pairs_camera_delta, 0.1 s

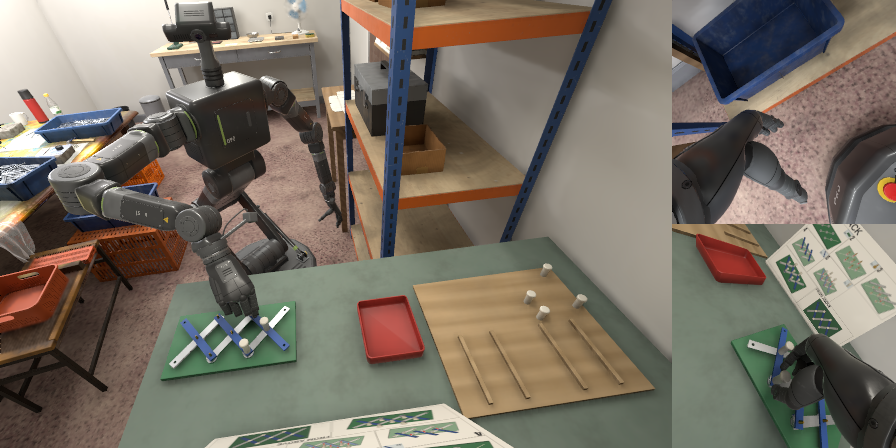R -198 192 697, 8 77 63, 59 47 -65, 14, tips 15 27 125, 15 68 125, 7 43 74, -10 40 65, -22 39 59. L -40 -7 1756, -45 79 41, -87 -29 -41, 96, tips 15 12 123, 21 -106 124, 4 -106 125, -13 -107 122, -28 -104 102. Base. Camera 1472, -6 -76 -65

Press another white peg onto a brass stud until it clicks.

R: position x=-1 y=-7 z=-6 rotation rx=-0.1 ry=+0.0 rz=+0.0 grip=-1 thumb thumb_x=+0 thumb_y=+0 thumb_z=+0 index index_x=+0 index_y=+0 index_z=+0 middle middle_x=+0 middle_y=+0 middle_z=+0 ring ring_x=+0 ring_y=+0 ring_z=+1 little little_x=+0 little_y=+0 little_z=+0 | L: position x=+0 y=+0 z=+0 rotation rx=-0.1 ry=+0.0 rz=+0.0 | base forward=+0 left=+0 turn_left=+0.0
